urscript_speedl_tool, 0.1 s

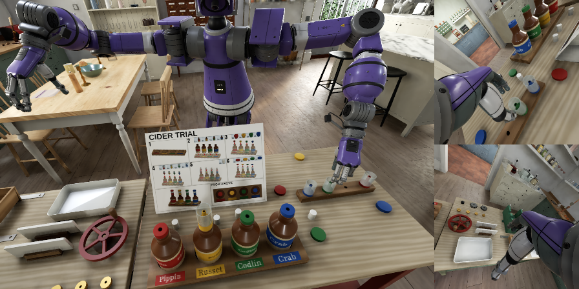R -518 233 537, 0 100 0, -36 0 -93, 96, tips 15 -12 123, 21 106 124, 4 106 125, -13 107 122. L 403 525 474, 0 100 0, 36 0 93, 50, tips 15 -14 124, 23 -79 125, 6 -79 125, -10 -41 66. Base. Camera 643, -2 62 78, 100 4 0

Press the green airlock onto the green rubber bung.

speedl(in_tool([0.000, 0.000, 0.000, 0.00, 0.00, 0.00]), a=5) # right
rq_move(0) # right
set_thumb([0.000, 0.000, 0.000]) # right
set_index([0.000, 0.000, 0.000]) # right
set_middle([0.000, 0.000, 0.000]) # right
set_ring([0.000, 0.000, 0.000]) # right
speedl(in_tool([0.000, 0.000, 0.000, 0.00, 0.00, 0.00]), a=5) # left
rq_move(122) # left
set_thumb([0.000, 0.000, 0.000]) # left
set_index([0.000, 0.000, 0.000]) # left
set_middle([0.000, 0.000, 0.000]) # left
set_ring([0.000, 0.000, 0.000]) # left
set_base([0.000, 0.000, 0.00])
